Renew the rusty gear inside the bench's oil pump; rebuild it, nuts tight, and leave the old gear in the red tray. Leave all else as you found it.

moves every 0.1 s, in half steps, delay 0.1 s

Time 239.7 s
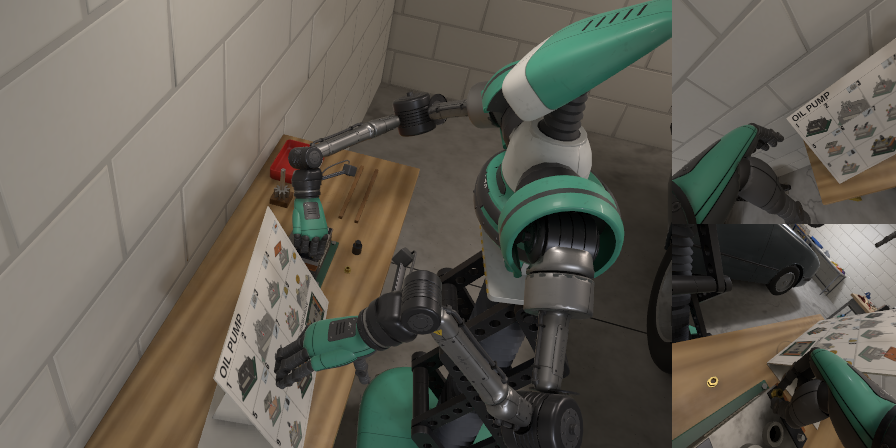C542 R516763515500600501523501403004t517532624i517558625m506544567r490540560l479540554e571710590 L518698389500600500600500492096t515512623i521394624m504394625r487393622l472396602e600708379

R498500501500574500500
R499500503500602500500t499500499
R502500503498606501500
R504500502498606501500
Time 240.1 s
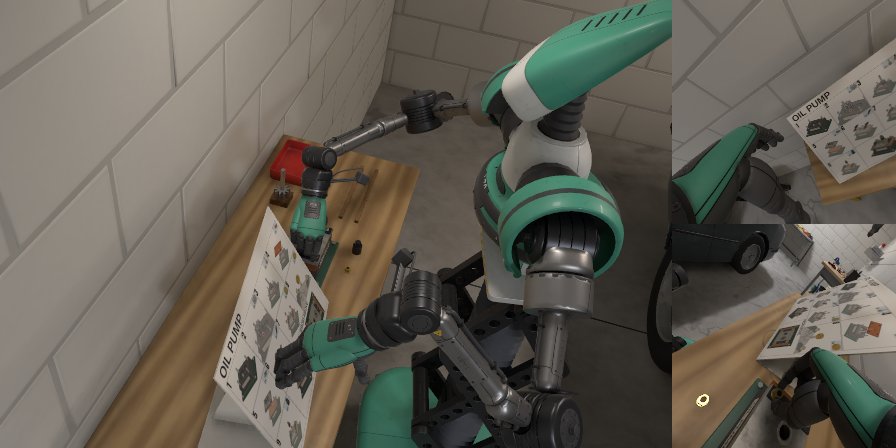C542 R516763516501600502482502402006t516531624i517560625m506544568r491540560l479540554e577711596 L518698389500600500600500492096t515512623i521394624m504394625r487393622l472396602e600708379

R501498502498606501500e539530505
R498498501498584501500t499503501i498503501m500500506r499500506l500499505
R498498501500544500500
R500500500t499500501m500500505
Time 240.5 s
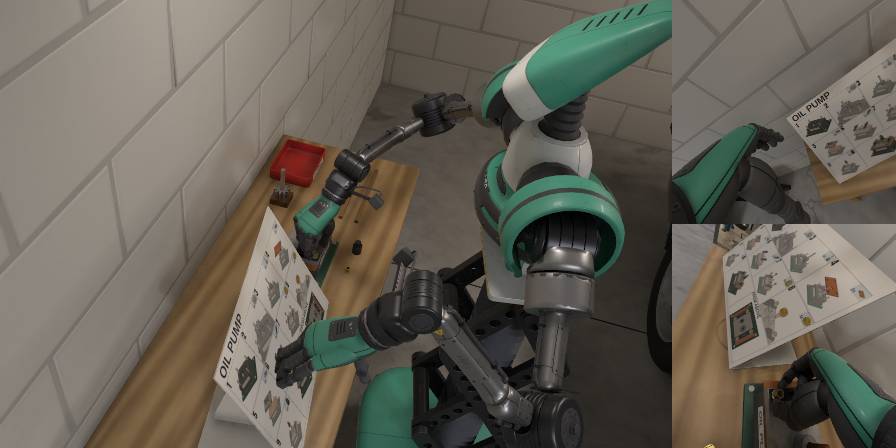C542 R516763516500600500423500436006t515531624i517561625m506544569r490540561l479540555e585715599 L518698389500600500600500492096t515512623i521394624m504394625r487393622l472396602e600708379

Rt501505498i501493498m500500501r500500501
R500502500501476502500t501513495i502486495m500500497r500500497l501501498
R501502497500434500500t502518493i503481493
R499500498500404500500i502486495m500500497r500500497l501501497
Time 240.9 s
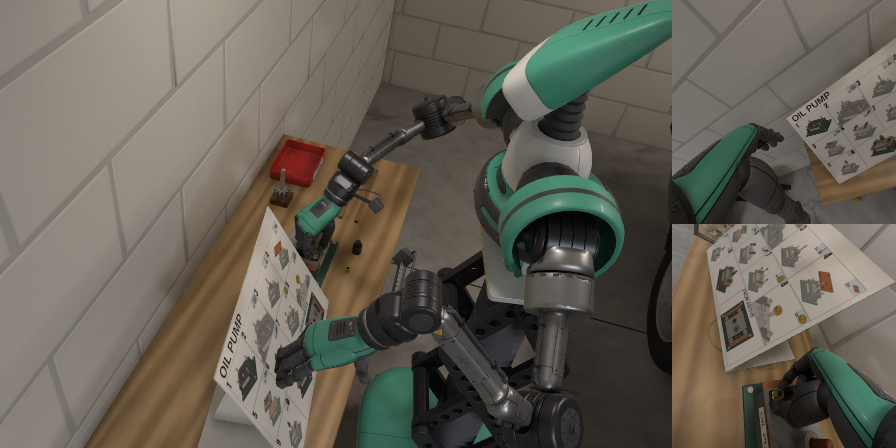C542 R516763516500600501423501436002t515533624i516558624m507543573r490540565l478539559e585715599 L518698389500600500600500492096t515512623i521394624m504394625r487393622l472396602e600708380

R498500497500396500500t502517494i502486495m500500497r500500497l501500498
R498500497500394500500m500500497l500500498
R499500496499390498500m500500497r500500497l500500498
R501498497497408499500t500509497i501492497m500500499r500500499l500500499
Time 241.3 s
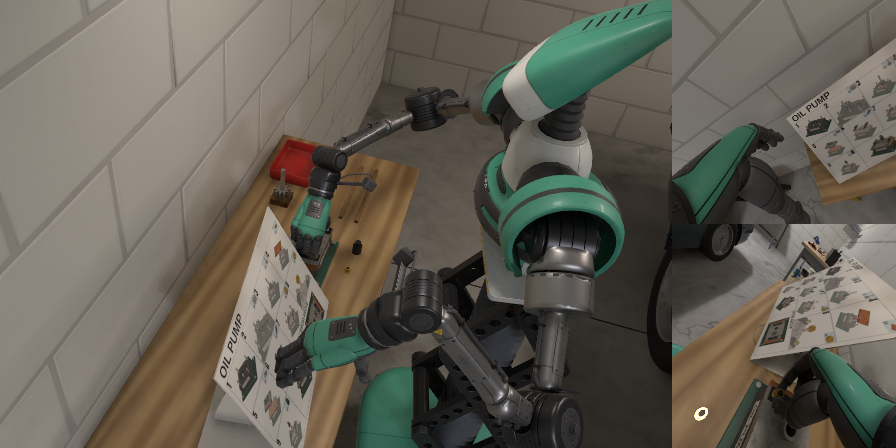C542 R516763516500600502481502402001t516534623i516557624m507544569r490540561l479540556e577710597 L518698389500600500600500492096t515512623i521394624m504394625r487393622l472396602e600708380

R501498497497448499500t500501500i500499500m500500502r500500501l500500501
R501500497500482500500t500499500i500501500m500500502
R500500500502496499500t499499500i500502500
Ri500501500
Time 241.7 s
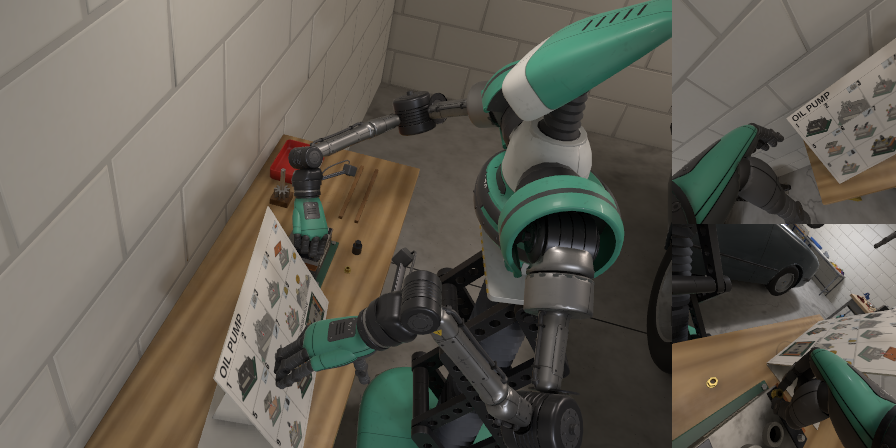C542 R516763515500600500523500403003t516532624i516558624m507544569r490540561l478540555e571709590 L518698389500600500600500492096t515512623i521394624m504394625r487393622l472396602e600708380

hold
hold
R500502500500544500500
R498502501500588500500t499501499
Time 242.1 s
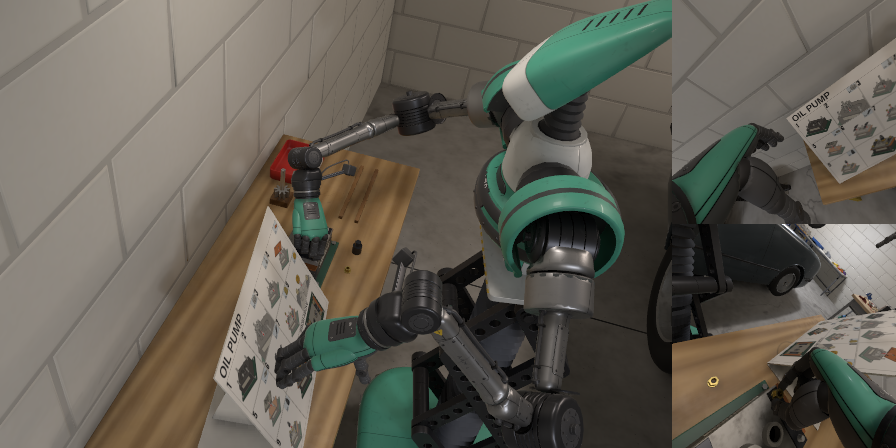C542 R516763515501600501524501403005t516532624i516559624m507544570r490540562l478540556e570709590 L518698389500600500600500492096t515512623i521394624m504394625r487393622l472396602e600708379

R502502503500608500500
R502500503498608501500t500501499e554518539
R503500501498606501500t501501500e551536517
R501498502498604501500t501499501i500502501m499500505r500500504l501499504
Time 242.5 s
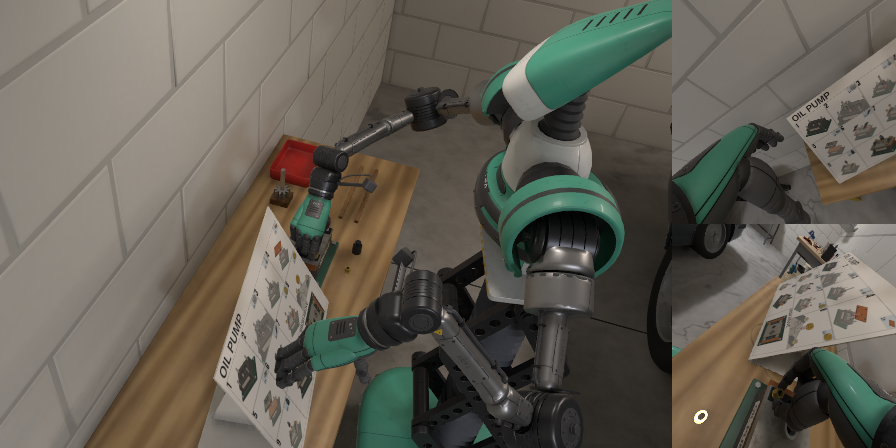C542 R516763516501600501459502409005t514532623i516559624m507544570r490540562l478540556e580711599 L518698389500600500600500492096t515512623i521394624m504394625r487393622l472396602e600708379

R498496501499574503500t502506499i501494498m500500503r500500503l501499503
R498498501501534502500t502514496i502487495m500500499r500501500l501500500
Rt502518494i503482493r500500497l501500497
R500500500500498500500i502486495m500500497r500500497
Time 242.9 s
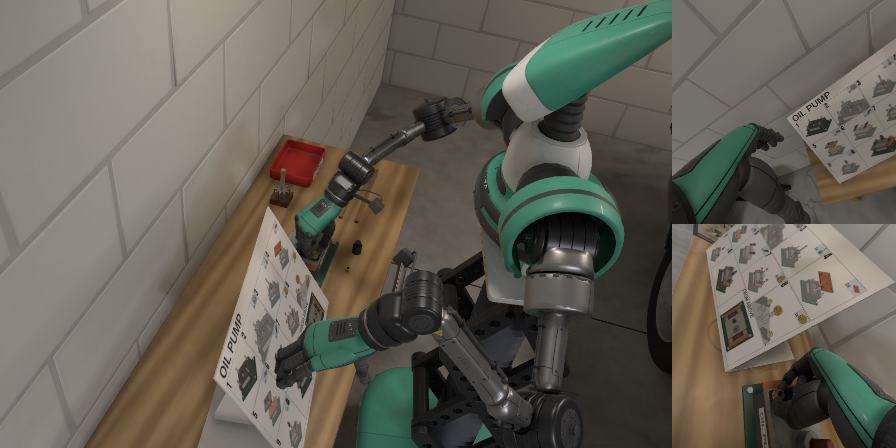C542 R516763516500600500420500440002t515533623i517557624m507544572r490540564l479539558e586717598 L518698389500600500600500492096t515512623i521394624m504394625r487393622l472396602e600708379

R499500498500464500500m500500497r500500497l500500498
R501502497500424500500m500500497r500500497l500500498
R499502498500398500500m500500497l500500498
R499502498499390498500m500500497r500501497l500501498
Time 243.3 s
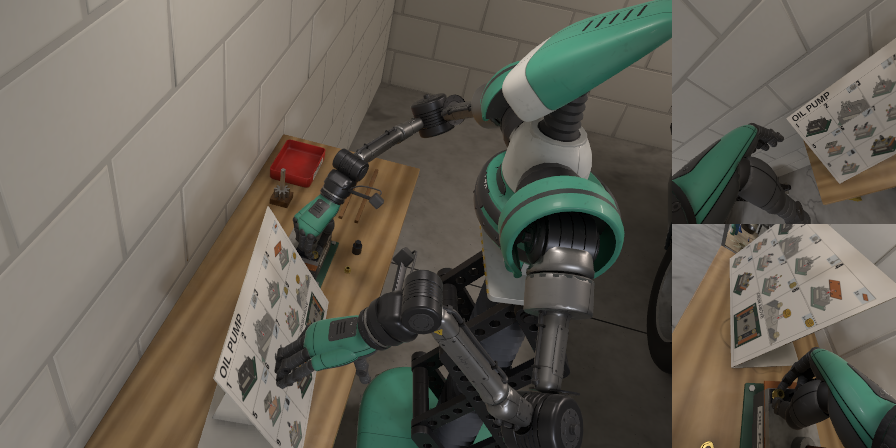C542 R516763516500600501437501423001t515534623i516556624m507544568r490540560l479539555e584714599 L518698389500600500600500492096t515512623i521394624m504394625r487393622l472396602e600708379

R501500497499388498500
R501500497497390499500t500514495i502488495m500500498l500500498
R501500497497422499500t500506498i501495498m499500500r500499500l500499500
R501500497500462500500t500499500i500501500m500500501r500499501l500499501
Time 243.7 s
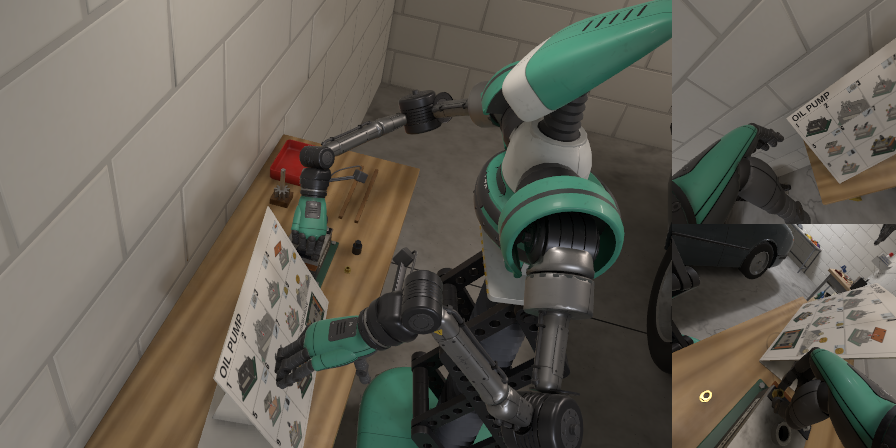C542 R516763515500600501508501400001t516534623i516557624m507544565r490541558l478540553e574710593 L518698389500600500600500492096t515512623i521394624m504394625r487393622l472396602e600708379

hold
R500500500500500500500t500499500i500501500r500500501
R500502500500536500500
R498502501500578500500
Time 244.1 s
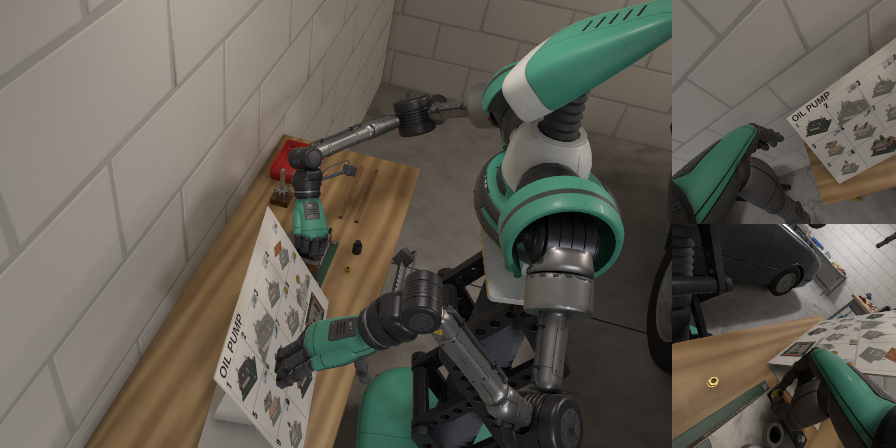C542 R516763515500600501524501403004t517532624i516558624m507544566r490540559l478539554e571710590 L518698389500600500600500492096t515512623i521394624m504394625r487393622l472396602e600708379

R499502503500602500500t499501500
R502498503500608500500
R504498502500608500500
R501500502498606501500t500499500i499505501m500499503r500500502l501500502
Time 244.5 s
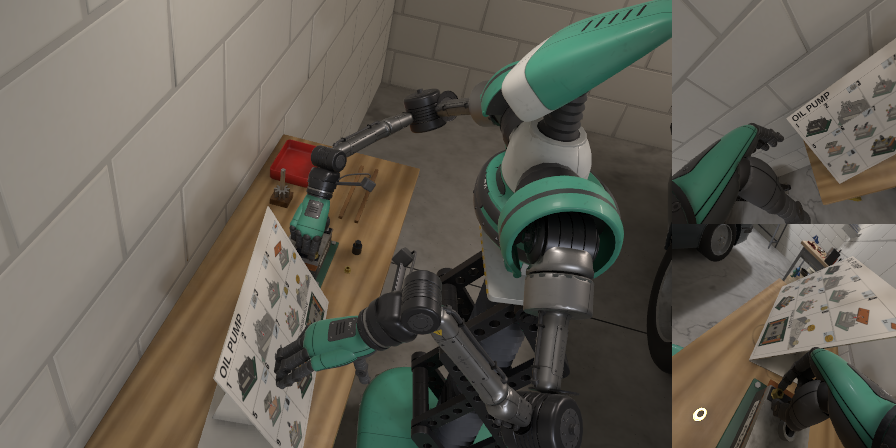C542 R516763516501600502463502407005t515532624i516559624m507544566r490540559l478539554e580711598 L518698389500600500600500492096t515512623i521394624m504394625r487393622l472396602e600708379

R498498501498580501500t500506499i500497499m499499507r500500506l501500505
R498498501499540503500t501510497i501492497m500500504r500501503l501501503
R500500500501510502500t501511497i502489497m500501500r499501500l500501500
Rt501511497i501492498m500500497r500500497l500500498
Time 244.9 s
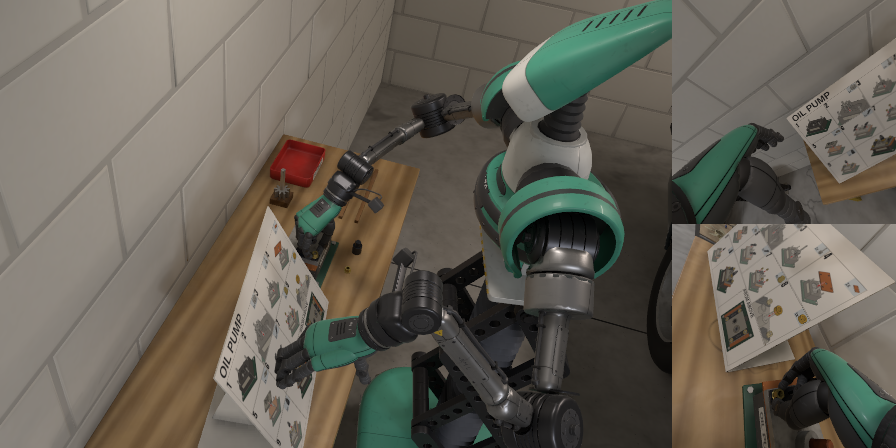C542 R516763516501600500420501440002t515533623i516558624m506543571r490540563l479539557e585715599 L518698389500600500600500492096t515512623i521394624m504394625r487393622l472396602e600708379

R499500498500472500500t501512496i501491497m500500497r500500497l500500498
R501500497500432500500t501513496i501490496m500500497r500500497l500501498
R499502498500404500500t502515496i502488496m500500497l501501498
R498500497500394500500t502516495i502487495m500500497r500501498l500501498
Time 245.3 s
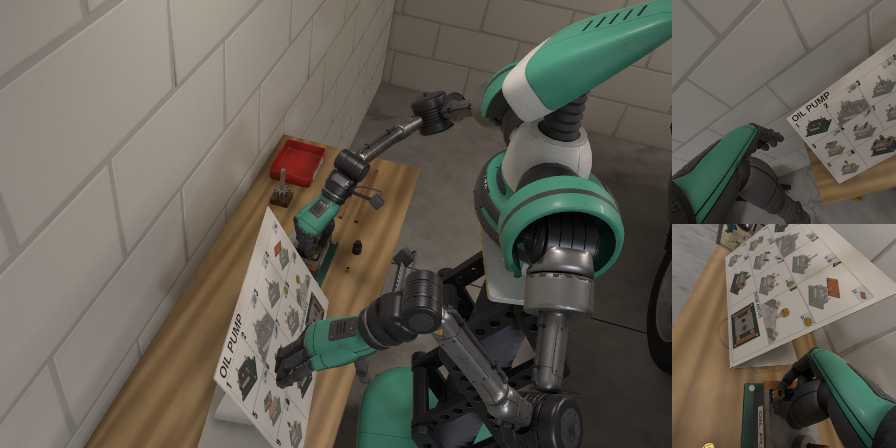C542 R516763516500600501434501425001t515534623i516557624m507544568r490541560l479540555e583713600 L518698389500600500600500492096t515512623i521394624m504394625r487393622l472396602e600708379

R499500496500392500500t502517494i502486495r500501498l500501498
R499500496499390498500m500501498
R502500496499412498500t500509497i501493497m500500499
R501500497499452498500t500499500i500500499m500500501r500499501l500499501
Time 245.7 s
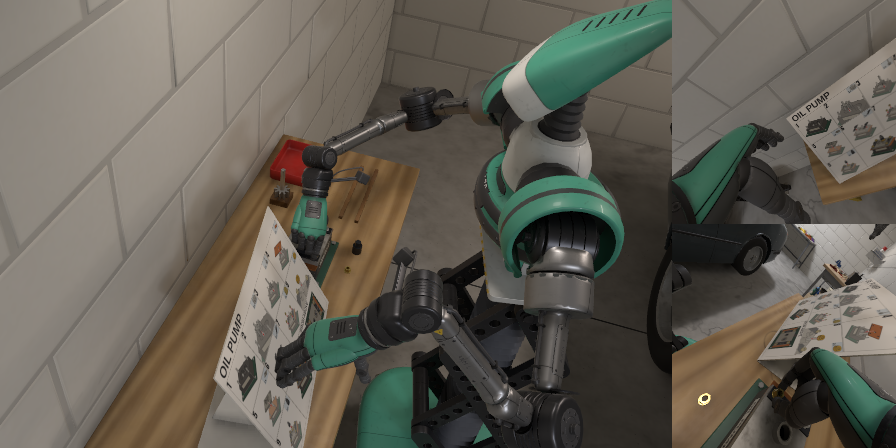C542 R516763516500600501503501400001t516534624i516557624m507544565r490541558l478541552e574709594 L518698389500600500600500492096t515512623i521394624m504394625r487393622l472396602e600708379

R501500497500484500500i500501500
Rt500499500i500502500
R501502502500522500500
R499502503500566500500
